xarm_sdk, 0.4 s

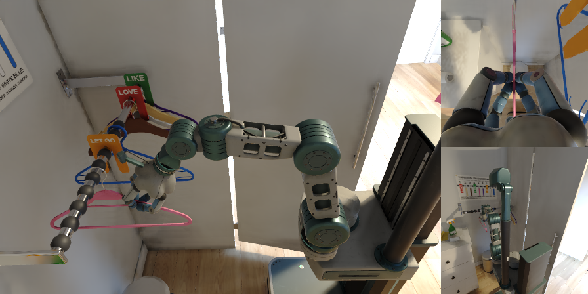R 655 122 1164, 60 -1 -80, -56 -71 -42, 8, tips 0 -14 156, 13 0 157, 0 12 157, -14 0 157. Base. Camera 370 631 1767, 7 -77 -64, -100 -3 -8
arm.set_servo_cartesian([655.0, 121.6, 1164.1, -152.4, -25.8, -51.0])
arm.set_gripper_position(41)
arm.move_thumb(0.0, -14.5, 156.2)
arm.move_index(12.7, 0.0, 157.1)
arm.move_middle(0.0, 12.2, 157.2)
arm.move_ring(-14.1, 0.0, 156.5)
base.move(0.0, 0.0, 0.0)

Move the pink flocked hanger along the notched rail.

arm.set_servo_cartesian([653.7, 121.9, 1163.3, -152.3, -25.8, -51.0])
arm.set_gripper_position(254)
arm.move_thumb(0.0, -37.5, 156.2)
arm.move_index(36.8, 0.0, 156.2)
arm.move_middle(0.0, 37.2, 156.2)
arm.move_ring(-36.8, 0.0, 156.6)
base.move(0.2, 0.0, 0.0)
